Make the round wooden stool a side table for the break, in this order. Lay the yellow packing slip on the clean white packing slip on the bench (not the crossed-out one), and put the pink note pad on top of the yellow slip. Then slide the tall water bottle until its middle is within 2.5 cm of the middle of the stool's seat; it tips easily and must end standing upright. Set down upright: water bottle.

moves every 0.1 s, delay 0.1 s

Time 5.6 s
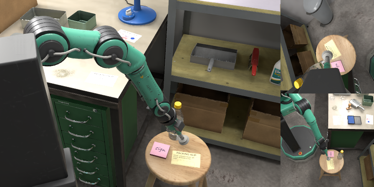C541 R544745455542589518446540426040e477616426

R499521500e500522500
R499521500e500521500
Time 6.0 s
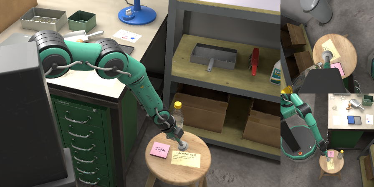C541 R544754455542589518446540426040e477625426

R500515500e500516500
R500515500e500516500
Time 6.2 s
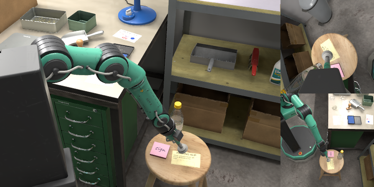C541 R544758455542589518446540426040e477629426

R499516500e500516500
R499514500e499515500
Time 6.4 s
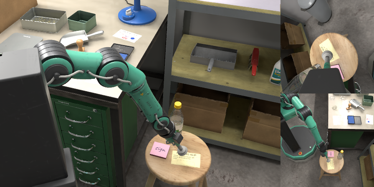C541 R544761455542589518446540426040e477633426

R499513500e499514500
R500508500e499510500
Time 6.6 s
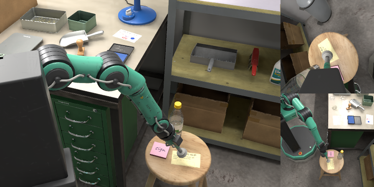C541 R544765455542589518446540426040e477636426

Re499505500
hold
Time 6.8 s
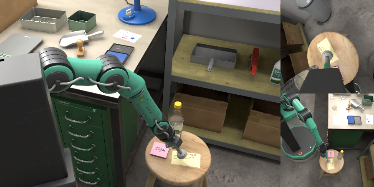C541 R544766455542589518446541426040e477638426

hold
R500502502499500501500
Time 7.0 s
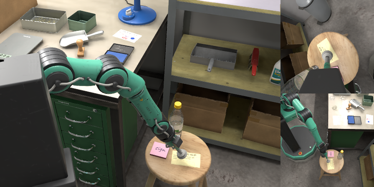C541 R544766455542589518446540426040e477638426

R500505503498500504500
R500509504497500507500e509507506
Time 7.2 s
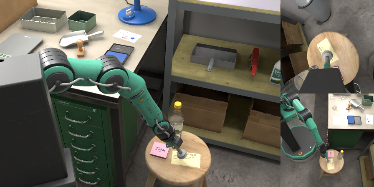C541 R544767455540590518445539426040e477639426

R501512505496500509500
R501516506495500511500
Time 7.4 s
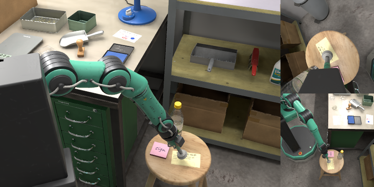C541 R544769456535592516443534425040e478640427

R501517507494500512460
R501517505495500510500
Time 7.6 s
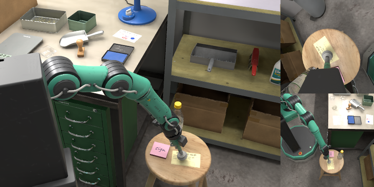C541 R545773458527596512440526424040e480645428

R502516503497500506500
R501513501499500503500
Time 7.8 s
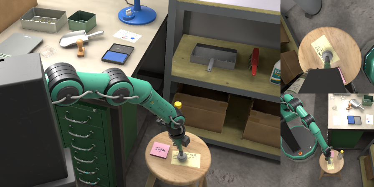C541 R545776459520598509439519423000e480653429

R501509501499500502500
hold
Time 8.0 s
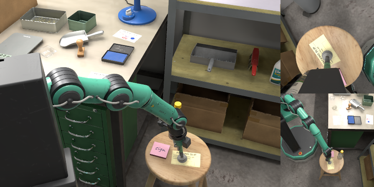C541 R546779459518598508438517423000e480658429

R500504500
R500504500
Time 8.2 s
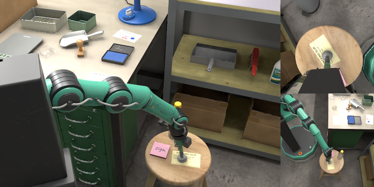C541 R546779459516598507438516423000e479661429

hold
R500503500
R500498500501500498500
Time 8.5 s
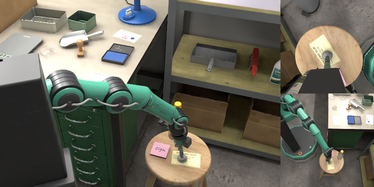C541 R546779459516598507438516423000e479661429

R499491500
R498477500501500498500
